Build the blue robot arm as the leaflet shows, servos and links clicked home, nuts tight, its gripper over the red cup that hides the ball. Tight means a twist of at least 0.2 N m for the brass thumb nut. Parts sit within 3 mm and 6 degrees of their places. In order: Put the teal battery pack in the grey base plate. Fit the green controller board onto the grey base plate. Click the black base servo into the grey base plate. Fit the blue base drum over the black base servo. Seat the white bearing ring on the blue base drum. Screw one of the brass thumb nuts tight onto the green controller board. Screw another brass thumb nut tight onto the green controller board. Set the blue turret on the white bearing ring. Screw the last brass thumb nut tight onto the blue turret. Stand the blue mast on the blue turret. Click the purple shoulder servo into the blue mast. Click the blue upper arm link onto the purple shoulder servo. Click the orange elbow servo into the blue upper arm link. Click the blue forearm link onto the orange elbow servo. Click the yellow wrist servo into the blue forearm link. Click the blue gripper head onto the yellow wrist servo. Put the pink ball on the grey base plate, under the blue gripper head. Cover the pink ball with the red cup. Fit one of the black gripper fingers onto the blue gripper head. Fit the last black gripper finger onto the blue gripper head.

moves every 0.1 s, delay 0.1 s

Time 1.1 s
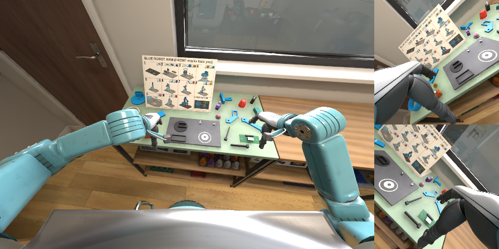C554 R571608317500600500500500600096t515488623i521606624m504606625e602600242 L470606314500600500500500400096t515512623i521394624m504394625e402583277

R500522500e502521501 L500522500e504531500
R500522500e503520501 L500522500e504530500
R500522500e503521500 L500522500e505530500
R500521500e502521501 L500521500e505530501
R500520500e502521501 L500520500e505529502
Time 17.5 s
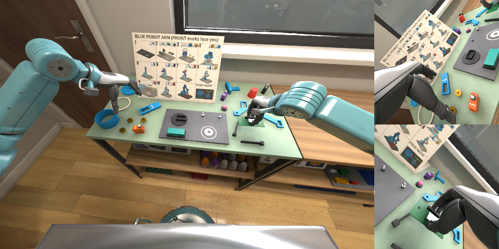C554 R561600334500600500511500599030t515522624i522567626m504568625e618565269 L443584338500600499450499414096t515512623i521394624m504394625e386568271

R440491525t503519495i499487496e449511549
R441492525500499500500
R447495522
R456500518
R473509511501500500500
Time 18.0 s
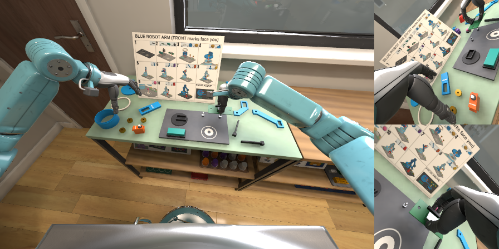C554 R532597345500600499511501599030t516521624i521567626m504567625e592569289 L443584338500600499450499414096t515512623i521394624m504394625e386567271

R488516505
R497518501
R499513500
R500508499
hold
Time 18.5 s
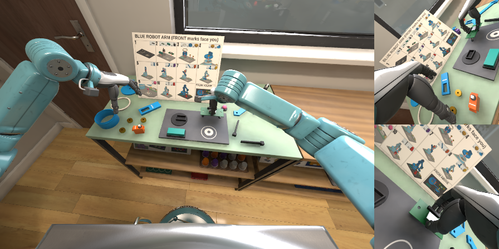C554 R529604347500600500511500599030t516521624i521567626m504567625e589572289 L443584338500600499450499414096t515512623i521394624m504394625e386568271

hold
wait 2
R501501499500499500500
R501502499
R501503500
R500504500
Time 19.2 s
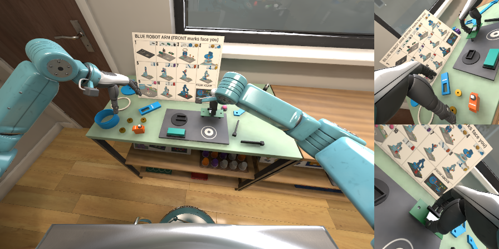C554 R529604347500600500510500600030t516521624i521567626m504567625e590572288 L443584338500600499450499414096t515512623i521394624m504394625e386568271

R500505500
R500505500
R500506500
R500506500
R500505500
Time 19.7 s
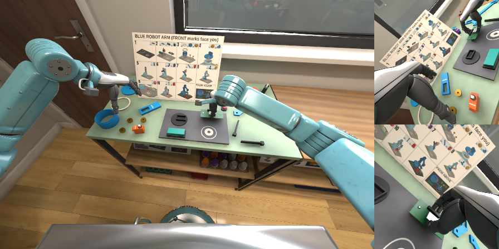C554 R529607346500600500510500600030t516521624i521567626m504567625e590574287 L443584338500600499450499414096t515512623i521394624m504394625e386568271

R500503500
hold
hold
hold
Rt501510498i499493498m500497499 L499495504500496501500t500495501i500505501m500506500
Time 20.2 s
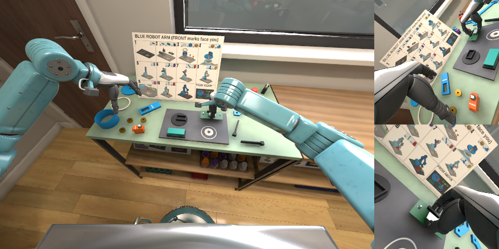C554 R529609347500600500510500600030t516521624i521567626m504567625e590574287 L443584338500600499450499414096t515512623i521394624m504394625e386568271

R500499500500501500500t499500500i500499500m500499500 L498491509499490501500t500489501i500511501m500511500
R500498500t500499500i500501500m500501500 L496490518499481501500t500489501i500513501m500512500
R500495500500500500500t500499500i500502500m500502500 L493493525498474501500t500488500i500512500m500512500
R500488500t500499500i500502500m500503500e503492503 L489497529498470502500t500488500i500511500m500512500
R501481500t500498500i500503500m500503500 L487501529498469502500t500488500i500511500m500512500
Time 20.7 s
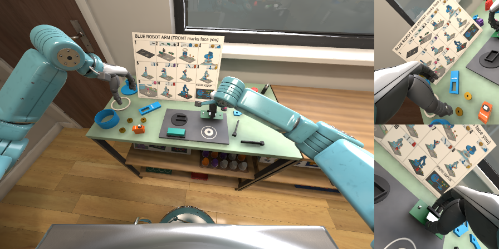C554 R529606346500600500510500599035t516519624i521569626m504570626e590573288 L440580348499600496484496401068t515495624i521413626m504412625e392565279

R505478500t500493500i500510500m500509500 L485504527498470502500t500495500i500502500m500502500
R510478500t500495500i500509500 L485506525498472502500t500484499i500509499m500505499
R516482500t500498500 L486506522499475502500t500498500i500502500m500503500
R519488500 L489506518500479501500t500490499i500508499m500506499
R513494500 L494504510500488501500t500505500i500498500m500501500
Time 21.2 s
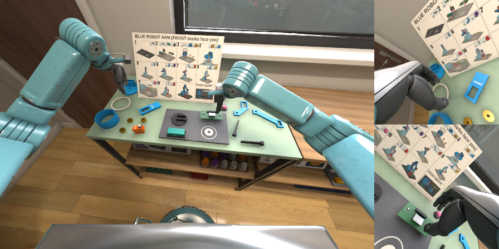C554 R535596346500600500510500599049t516514624i521579626m504579626e595568288 L432583360500600492532493405046t515483624i521422625m504420625e401564287

Lt500504500
L499500501
hold
hold
B500496500
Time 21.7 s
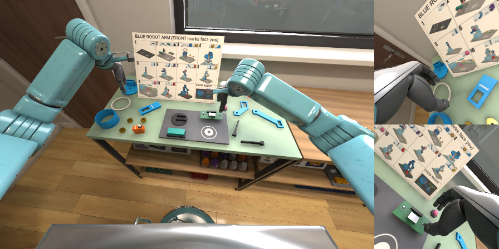C554 R536596347500600500510500599049t516514624i521579626m504579626e596568288 L432583361499600492535493407051t515486624i521420625m504420625e402563288

B501490499
B502483498
B502476498
R501500500 B502470497
L501499499 B503464497
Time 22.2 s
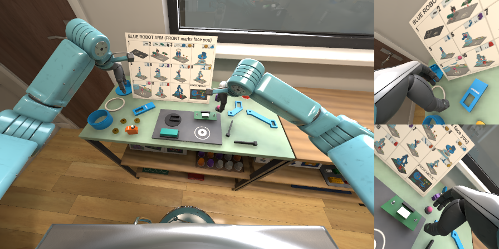C554 R536596347501600500510500599049t516514624i521579626m504579626e596568288 L432583361499600492535493407051t515486624i521420625m504420625e402564288

B504458496
B504452496
B504447495
B505443495
B505439494
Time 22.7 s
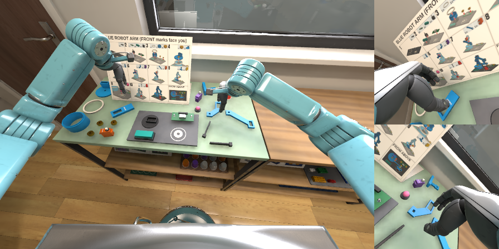C554 R536596347500600500510500599049t516514624i521579626m504579626e596568288 L432583361499600492535493407051t515486624i521420625m504420625e402564288

B505436494
B505433494
B505431494
B506430493
B506430493
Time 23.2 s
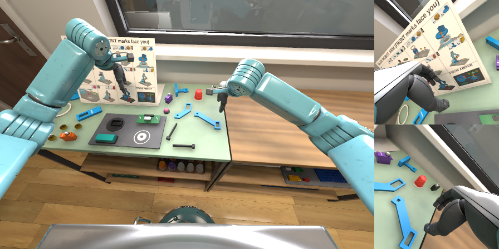C554 R536596347500600500510500599049t516514624i521579626m504579626e596568288 L432583361499600492535493407051t515486624i521420625m504420625e402564288

B506430494
B506430494
B505432494
B505434494
B505437494
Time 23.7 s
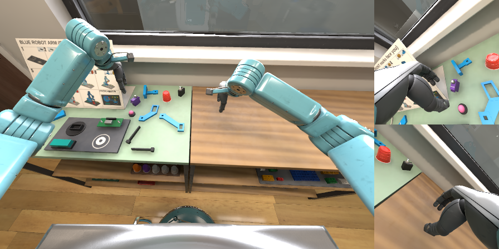C554 R536596347500600500510500599049t516514624i521579626m504579626e595568288 L432583361499600492535493407051t515486624i521420625m504420625e402564288

B505440494
B505444495
B504449495
B504454496
B503459496
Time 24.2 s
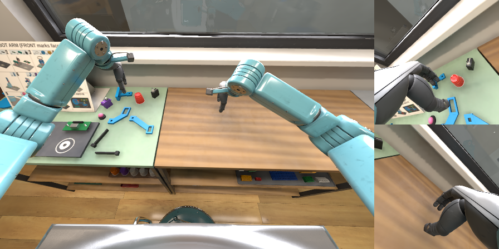C554 R536596347500600500510500599049t516514624i521579626m504579626e595568288 L432583361499600492535493407051t515486624i521420625m504420625e402564288

B503465497
B502472497
B502478498
B501485499
B501492499
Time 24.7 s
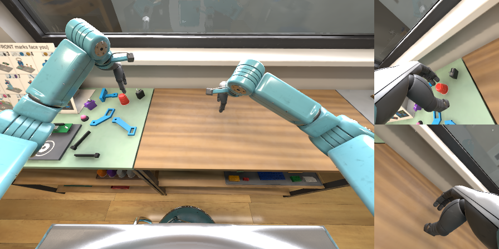C554 R536596347500600500510500599049t516514624i521579626m504579626e595568288 L432583361499600492535493407051t515486624i521420625m504420625e401563288

hold
hold
hold
hold
hold
R512498500 L498503506501493500500
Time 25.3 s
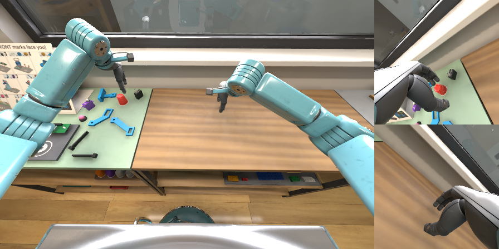C554 R536596347500600500510500599049t516514624i521579626m504579626e596568288 L432583361499600492535493407051t515486624i521420625m504420625e402564288

R524495500 L497506513501485501500
R531494500 L498508517501481501500
R532494500 L499509518502479501500
R534493499 L499513521503476501500
R538492499 L501517523504474502500
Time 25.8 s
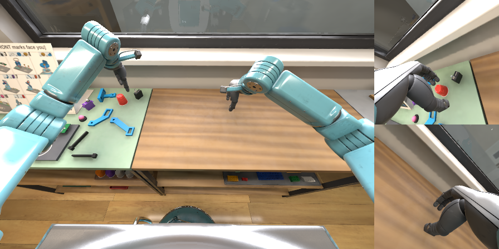C554 R550593347500600500510500599049t516514624i521579626m504579626e607565281 L431587368501600494561495421051t515486624i521420625m504420625e412563293

R545491500 L503522524504475502500
R549490500 L504524523504479501500
R546491500e526485477 L503523519503488501500
R539492500 L502520515502495501500
R527494500 L501515512
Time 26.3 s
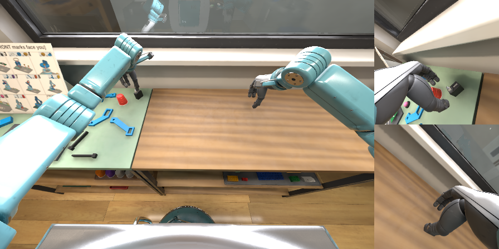C554 R573588346500600500510500599049t516514624i521579626m504579626e620559270 L432598380500600499584500446051t515486624i521420625m504420625e428560299

R516496500 L501510509
R508499500 L500505505
hold
L500501500
hold
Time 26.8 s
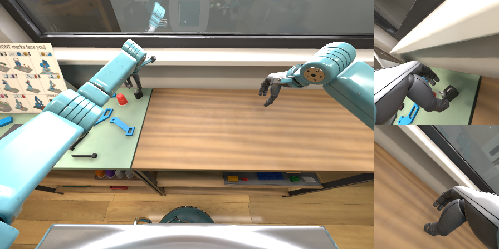C554 R579587346500600500510500599049t516514624i521579626m504579626e622558267 L432602383500600500585500447051t515486624i521420625m504420625e431560300

hold
hold
L500505500t500495500i500505500m500504500
L499510501
L500514501t500495500i500505500m500504500
L500515500t500496500i500505500m500504500
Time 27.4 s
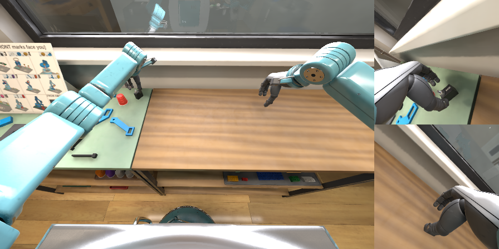C554 R579587346500600500510500599049t516514624i521579626m504579626e622558267 L432605383500600500585500447044t515482624i521424625m504423625e432561299

L500513500t500496500i500505500m500504500
L500509500i500505500m500504500
Lt500496500i500505500m500504500
Lt500496500i500504500m500504500
Lt500496500i500505500m500504500
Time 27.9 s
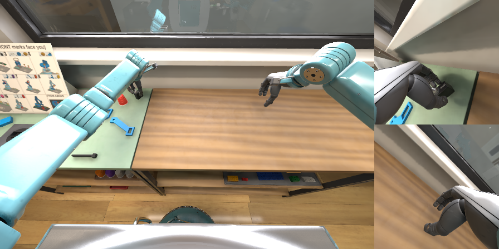C554 R579587346500600500510500599049t516514624i521579626m504579626e622558267 L432610383500600500585500447031t516477624i521432625m504430625e432562299

Lt500496500i500505500m500504500
Lt500496500i500505500m500504500
Lt500496500i500505500m500504500
Lt499496500i500505500m500504500
Lt499496500i500501500m500504501
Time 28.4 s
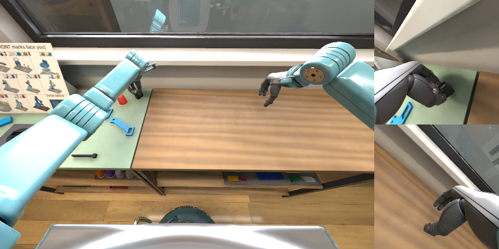C554 R579587346500600500510500599049t516514624i521579626m504579626e622558267 L432610383500600500585500447019t516472624i521439626m504436625e432562299

Lt500501500m500504501
Lm500505500
Lt501490497i500507498m500502498
L500497498500500499500t502475492i499515495m500505497
L500492494t503464485i499522491m500509495
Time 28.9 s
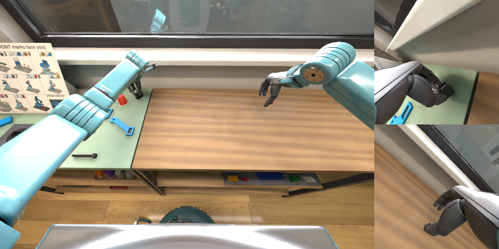C554 R579587346500600500510500599049t516514624i521579626m504579626e622558267 L432609383500600500585500447016t515471624i521440625m504440625e432562299

L500485490t504464484i499523489m500511495
L502481486500501500500
L510480483499503501500e485502496
L520482481498506502500i503524489
L538488479496510502500
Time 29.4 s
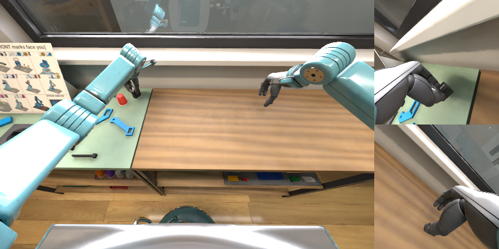C554 R579587346500600500510500599049t516514624i521579626m504579626e622558267 L435601376499600500583500444013t515469624i516440625m503441624e424565297

L553494477495514503500
R500500500 L561496476495517503500
L561496475495518503500
L558496475496518502500e518501502
L553497475498518502500e511495503
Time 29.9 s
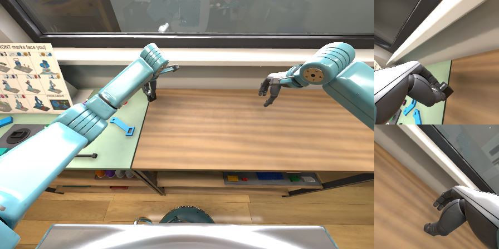C554 R579587346500600500510500599049t516514624i521579626m504579626e622558268 L463598364493600494564500424013t515469624i517440625m503441624e433568297

L545497477500517502500t503465484i503525489m501509496e505491504
L536497480501514501500e502489504
L521498488500508500500e501493503
L507499496e500497501
Li499523489m501511495
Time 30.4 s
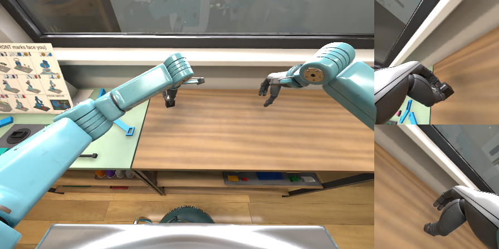C554 R579587346500600500510500599049t516514624i521579626m504579626e622558268 L481596354489599496545501411014t513469624i521441625m504439625e435564299

hold
hold
hold
hold
hold
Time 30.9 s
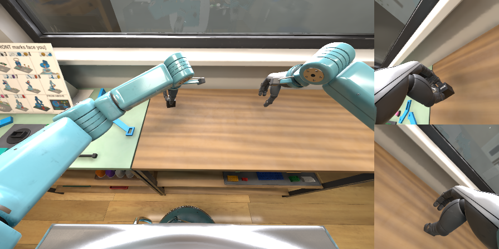C554 R579587346500600500510500599049t516514624i521579626m504579626e622558267 L481597354489599495545501411014t513469624i523441625m504439625e435564298

hold
Lt506466484i497522490 B500502500
B500506500
B499511500
B499517500
Lt507466485i501524489 B498523500
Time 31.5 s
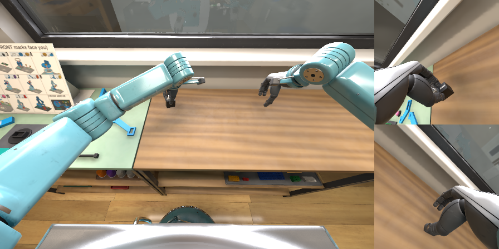C554 R579587346500600500510500599049t516514624i521579626m504579626e620558267 L480597354489599495545501411014t513468624i518440625m504439625e434564298

B498529500
B498534500
B498539500
Li495521490 B497544500
B496548500
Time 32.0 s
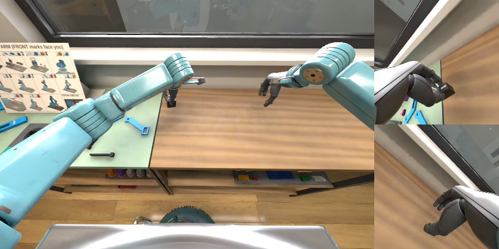C554 R579587346500600500510500599049t516514624i521579626m504579626e619558267 L480597354489599495545501411014t514469624i525442625m504439625e432564298

B496552500
Li504524489m501509496 B496556499
L500500501 B496560499
B496563500
B496566500
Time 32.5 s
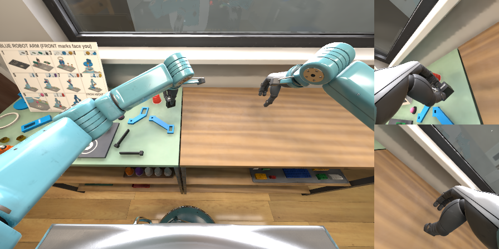C554 R579587346500600500510500599049t516514624i521579626m504579626e618558267 L481597355489599495545501411014t516469624i521441625m505440625e431564298

B496568500
B495570500
B495571500
B495572500
B495572500
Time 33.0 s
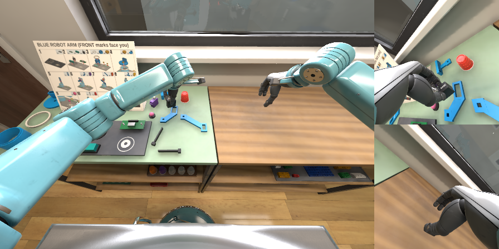C554 R579587346500600500510500599049t516514624i521579626m504579626e618558267 L481597355489599495545501411014t515469624i522441625m505440625e431564298

B495572499
B496571499
B496570500
B495568500
B495566500
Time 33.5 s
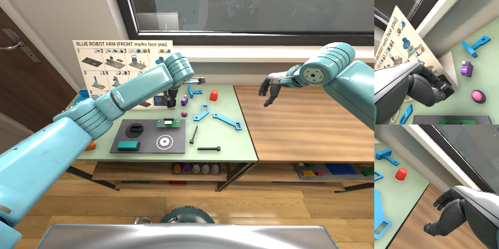C554 R579587346500600500510500599049t516514624i521579626m504579626e618558267 L481597355489599495545501411014t515469624i522441625m505440625e431564298

B496564500
B496561500
B496558500
B496554500
B497550500
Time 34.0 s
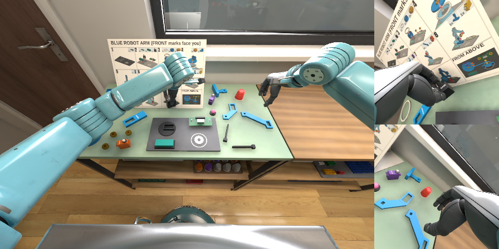C554 R579587346500600500510500599049t516514624i521579626m504579626e619558267 L481597355490599495545501411014t515469624i522441625m505440625e432564298

B497545500
B497540499
B498535499
B498530500
B498525500
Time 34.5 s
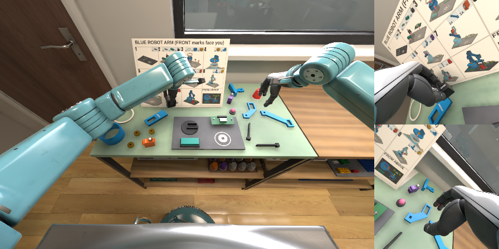C554 R579587346500600500510500599049t516514624i521579626m504579626e620558268 L481597355490599495545501411014t515469624i522441625m505440625e434564298

B499519500
B499514500
B499508500
hold
hold
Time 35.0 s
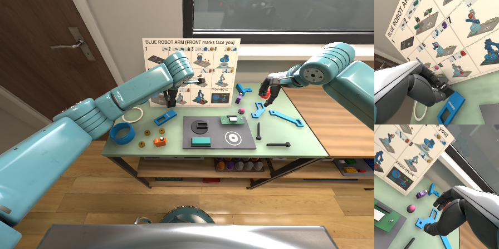C554 R579587346501600500510500599049t516514624i521579626m504579626e622558267 L481597355490599495545501411014t515469624i522441625m505440625e435564298

hold
hold
hold
hold
L514498491502506500500e500495502
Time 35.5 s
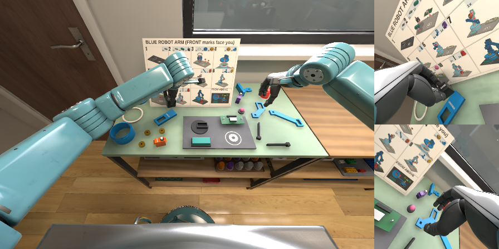C554 R579587346500600500510500599049t516514624i521579626m504579626e622558267 L481597355489599495545501411014t515469624i522441625m505440625e435564299

L528497480503512500500e500489504
L539495472504516500500e503483506
L544495468505518500500e509484505
L548494465505519500500e517492503
L549494464505519499500e522498501
